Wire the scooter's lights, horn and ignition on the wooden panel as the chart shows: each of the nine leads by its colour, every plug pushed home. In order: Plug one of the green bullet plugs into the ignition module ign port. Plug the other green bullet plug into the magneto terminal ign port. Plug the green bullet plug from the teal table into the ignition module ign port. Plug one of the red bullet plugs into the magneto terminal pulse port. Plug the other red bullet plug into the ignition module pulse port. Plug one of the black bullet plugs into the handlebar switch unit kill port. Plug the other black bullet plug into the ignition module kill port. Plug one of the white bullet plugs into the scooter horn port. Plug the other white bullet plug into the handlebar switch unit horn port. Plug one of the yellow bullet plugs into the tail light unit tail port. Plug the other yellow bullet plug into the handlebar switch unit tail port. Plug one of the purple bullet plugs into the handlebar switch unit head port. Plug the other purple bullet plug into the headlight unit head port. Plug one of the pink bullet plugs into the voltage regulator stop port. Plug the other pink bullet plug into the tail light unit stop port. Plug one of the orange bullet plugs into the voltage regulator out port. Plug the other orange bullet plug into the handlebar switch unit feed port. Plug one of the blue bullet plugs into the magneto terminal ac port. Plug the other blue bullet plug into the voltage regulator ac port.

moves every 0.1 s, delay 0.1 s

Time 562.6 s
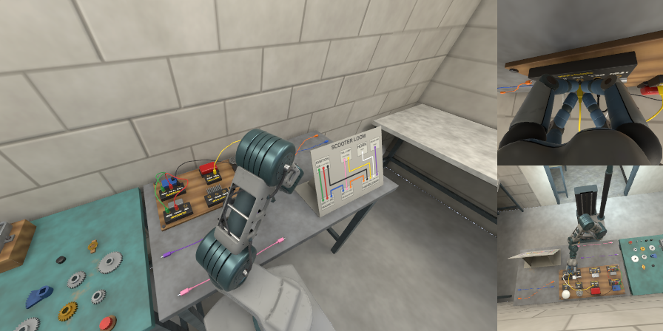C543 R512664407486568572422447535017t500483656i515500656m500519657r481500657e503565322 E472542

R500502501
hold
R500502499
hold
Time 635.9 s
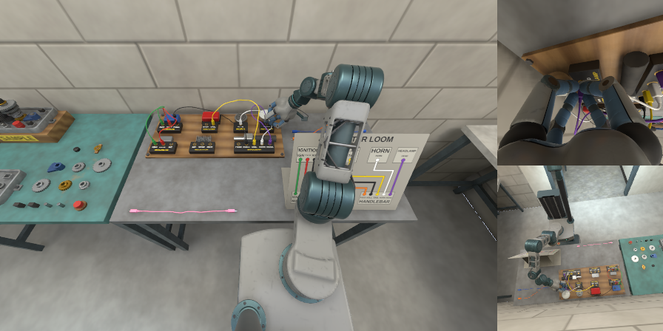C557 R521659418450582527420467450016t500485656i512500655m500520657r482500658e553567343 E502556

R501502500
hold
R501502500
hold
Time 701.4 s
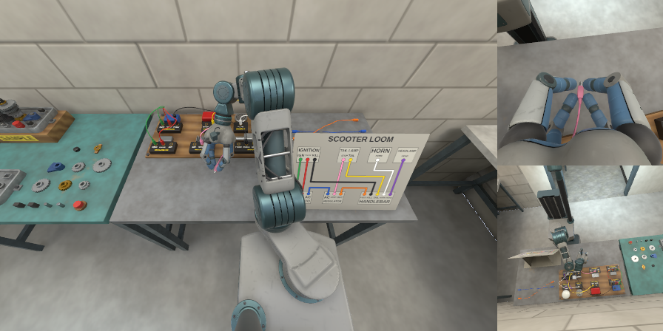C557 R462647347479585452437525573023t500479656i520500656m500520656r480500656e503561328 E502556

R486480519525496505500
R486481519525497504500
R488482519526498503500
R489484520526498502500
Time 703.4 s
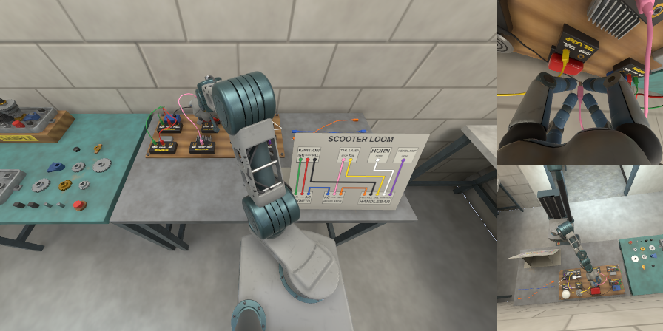C557 R444648415469574560411455510023t500479656i520500656m500520656r480500656e491561322 E502556

R501522500500499500500
hold
hold
hold
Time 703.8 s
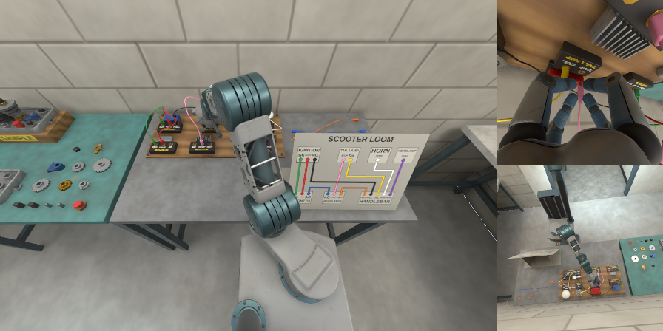C557 R444654415469574560411455509023t500479656i520500656m500520656r480500656e490563325 E502556

hold
hold
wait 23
R500507500
R500513499
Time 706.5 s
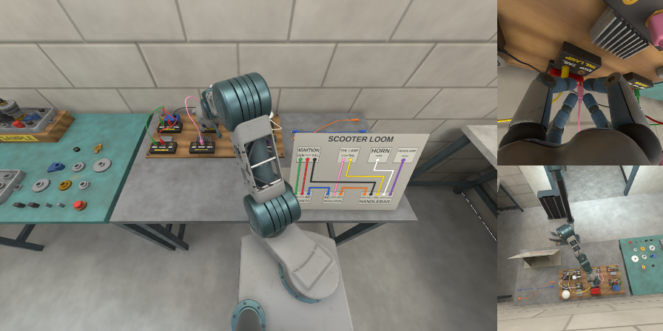C557 R444655415469574560411455509023t500479656i520500656m500520656r480500656e490563325 E502556

R500514499
R500510500
R500506502
R499503503
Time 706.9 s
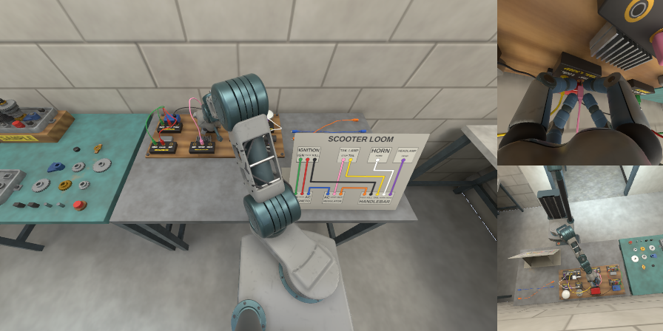C557 R444659415469574560411455509022t500479656i520500656m500520656r480500656e489565327 E502556

R499502502
R500502501
hold
R501502500
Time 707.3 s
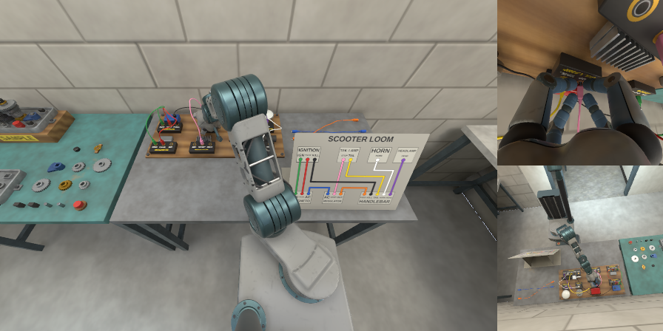C557 R443660416469574560411455509022t500479656i520500656m500520656r480500656e489565328 E502556

hold
hold
hold
hold
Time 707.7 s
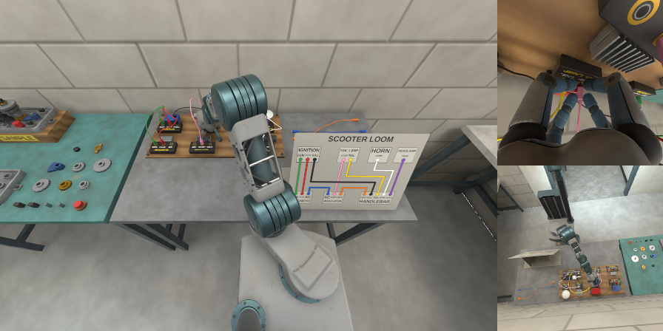C557 R444660416469574560411455509022t500479656i520500656m500520656r480500656e489565328 E502556

hold
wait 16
Rt500505497i491500496m500490495r510500495
Rt500513493i479500489m500478488r522500488
R500501501t500520488i470500480m500468479r533500478
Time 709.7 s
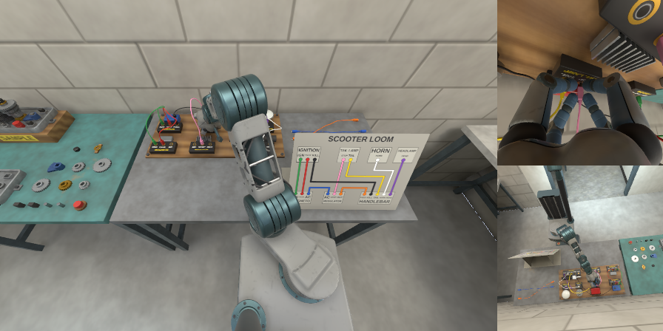C557 R444660416469574560411455509015t500485653i512500652m500518655r482500655e489565328 E502556

R499502500t500515491i477500484m500469479
R499504500t500509495i486500491m500472482r527500482
R500505500t500502499i495500497m500480489r519500489
R500506500t500496502i504500501m500488494r511500494
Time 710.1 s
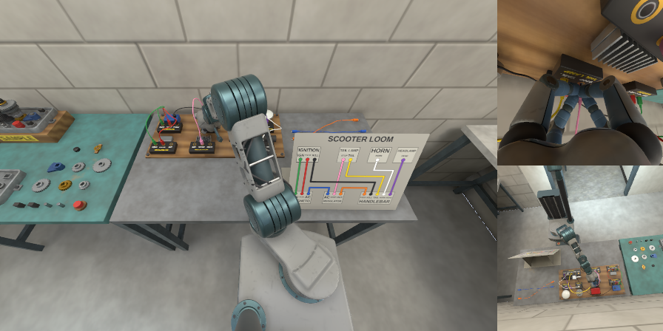C557 R443661416469573560411455509011t500488651i506500649m500518655r484500655e489566329 E502556

R500507499t500491504i512500505m500497499r502500499
R500507499t500490505i514500507m500501501r499500501
Rt500497502i506500503m500494498r506500498
Rt500508496i487500493m500480489r520500489
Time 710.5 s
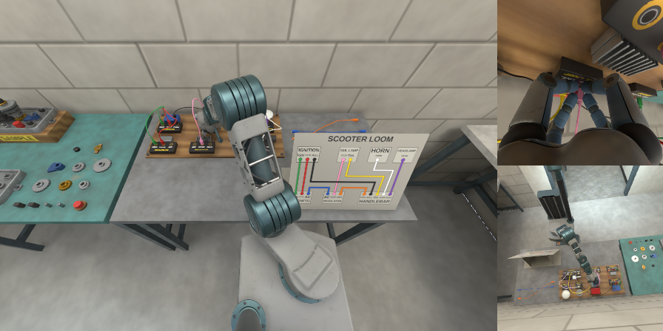C557 R443662416468573560411455509018t500483654i517500654m500520656r481500656e488566329 E502556

Rt500516490i473500482m500467478r532500478
Rt500516490i475500483r532500478
Rt500511494i483500488
hold
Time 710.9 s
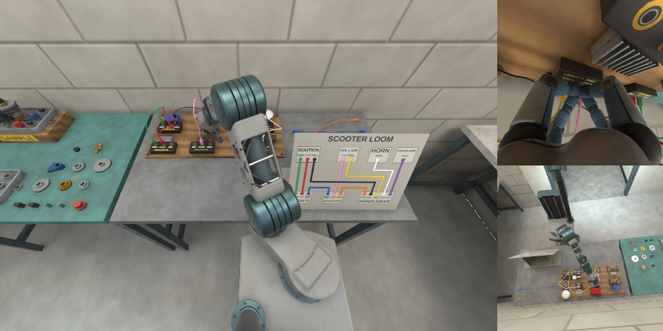C557 R443662416468573560411455509010t500489651i506500648m500517655r484500655e488566329 E502556

Rt500511494i484500489
Rm500469479
hold
Rr531500479
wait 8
R500500500500500500500
hold
hold
R500501500
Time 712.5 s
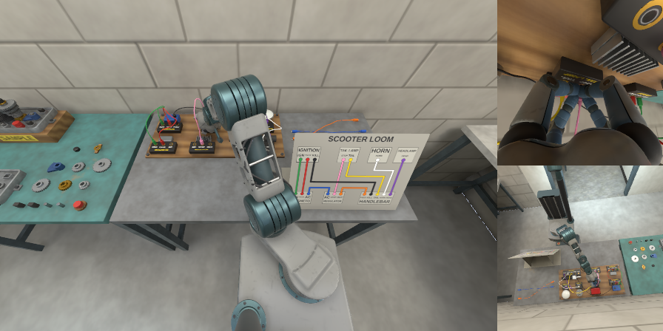C557 R444662416468573561411454509010t500489651i506500649m500517655r484500655e489566329 E502556

hold
Rt500509495i486500491m500472482r528500482
R500503500499500500500t500500501i499500499m500485492r514500492
Rt500490505i514500507m500501501r497500501
Rt500486506i519500508m500508503r491500503
R499503500499500499500m500508503r491500503
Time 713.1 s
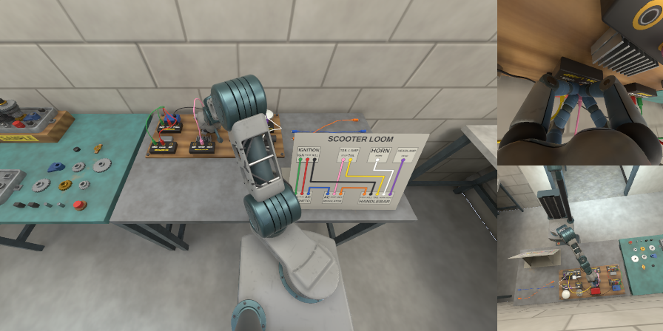C557 R443662416468573560411454509016t500485654i512500652m500519656r481500656e489566329 E502556

R500503500t500489504m500508502r492500502
Rt500489504i511500504m500503501r496500501
Rt500488504i512500504r499500500
Rt500487505i513500505m500499500r501500500
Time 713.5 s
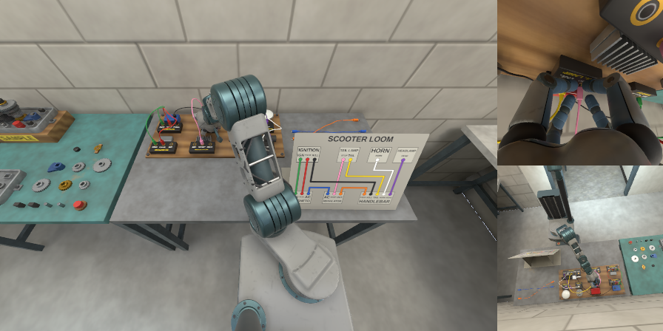C557 R443661416468573560411455509027t500480655i519500655m500527658r473500658e488566329 E502556

Rt500487505i513500505
R502505500t500487505i514500505
Rt500486505i514500505
R502504501499500500500t500486504i515500504
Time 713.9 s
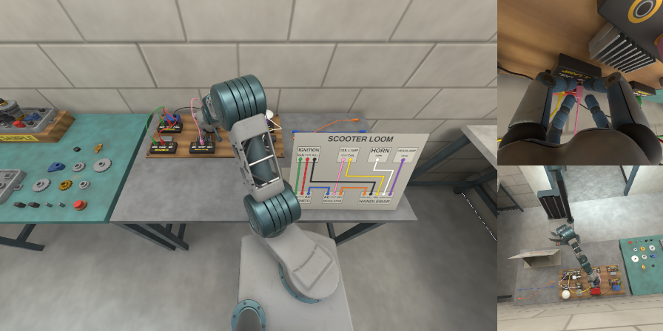C557 R443660416468573560411455509029t500478657i521500656m500526658r474500658e488566329 E502556

R502500501498500501500t500486504i515500505
R502497503498500501500
R502495504498500501500i512500504
R502495505499501501500t500510500i491500500m500494499r506500499
